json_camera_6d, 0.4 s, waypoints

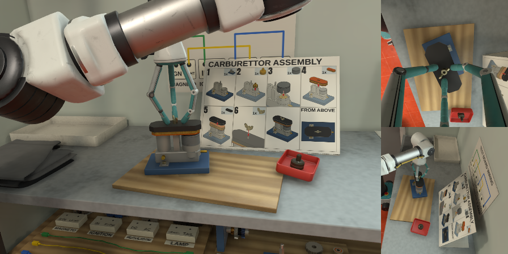R -40 -22 803, 6 95 31, 82 -22 52, 33, tips 0 -24 199, 20 11 199, -20 11 200. Base. Camera 370, -6 -95 -31
{"arm": {"position": [-0.040, -0.022, 0.803], "rotation": [-0.567, -0.219, 0.794, 0.821, -0.224, 0.525], "gripper": 0.033, "thumb": [0.000, -0.024, 0.199], "index": [0.020, 0.011, 0.199], "middle": [-0.020, 0.011, 0.200]}, "base": [0.000, 0.000, 0.000]}

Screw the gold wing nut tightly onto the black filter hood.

{"arm": {"position": [-0.041, -0.022, 0.803], "rotation": [-0.988, 0.014, 0.152, 0.141, -0.311, 0.940], "gripper": 0.014, "thumb": [0.000, -0.012, 0.199], "index": [0.013, 0.007, 0.199], "middle": [-0.012, 0.007, 0.199]}, "base": [0.000, 0.000, 0.000]}
